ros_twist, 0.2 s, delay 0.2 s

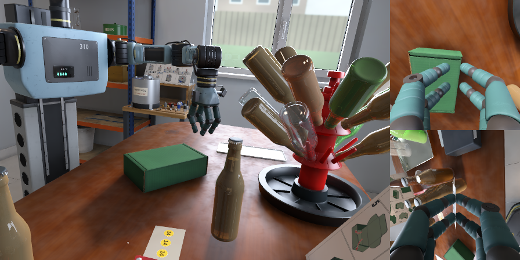R 445 -480 973, 56 6 -82, -82 -10 -57, 0, tips 19 -4 129, 19 5 129, -19 5 130, -19 -4 129. L 570 151 906, 2 0 -100, 97 -22 2, 15, tips 19 16 131, 19 -16 131, -19 -16 131, -19 16 131. Base. Camera 983 -517 1136, -53 80 -29, 82 57 7

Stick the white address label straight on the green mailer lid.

right_twist: {linear: {x: 0.019, y: 0.231, z: 0.000}, angular: {x: 0.01, y: 0.00, z: -0.22}}
right_gripper: {position: 0.000}
right_thumb: {thumb_x: 0.000, thumb_y: 0.000, thumb_z: 0.000}
right_index: {index_x: 0.000, index_y: 0.000, index_z: 0.000}
right_middle: {middle_x: 0.000, middle_y: 0.000, middle_z: 0.000}
right_ring: {ring_x: 0.000, ring_y: 0.000, ring_z: 0.000}
left_twist: {linear: {x: 0.000, y: 0.000, z: 0.000}, angular: {x: 0.00, y: 0.00, z: 0.00}}
left_gripper: {position: 0.016}
left_thumb: {thumb_x: 0.000, thumb_y: 0.000, thumb_z: 0.000}
left_index: {index_x: 0.000, index_y: 0.000, index_z: 0.000}
left_middle: {middle_x: 0.000, middle_y: 0.000, middle_z: 0.000}
left_ring: {ring_x: 0.000, ring_y: 0.000, ring_z: 0.000}
cmd_vel: {linear: {x: 0.000, y: 0.000}, angular: {z: 0.00}}
